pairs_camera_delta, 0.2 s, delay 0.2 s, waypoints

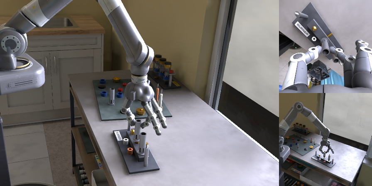R -5 117 1246, -2 92 38, 91 18 -37, 20, tips 0 -23 175, 30 101 174, 0 20 177, -30 99 175. Base. Camera 759, 6 -91 -42

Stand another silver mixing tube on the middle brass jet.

position x=-1 y=+8 z=+4 rotation rx=+0.9 ry=+0.1 rz=-0.3 grip=-14 thumb thumb_x=+0 thumb_y=+13 thumb_z=-4 index index_x=+0 index_y=+0 index_z=+0 middle middle_x=+0 middle_y=-19 middle_z=-7 ring ring_x=+0 ring_y=+0 ring_z=+0 | base forward=+0 left=+0 turn_left=+0.0
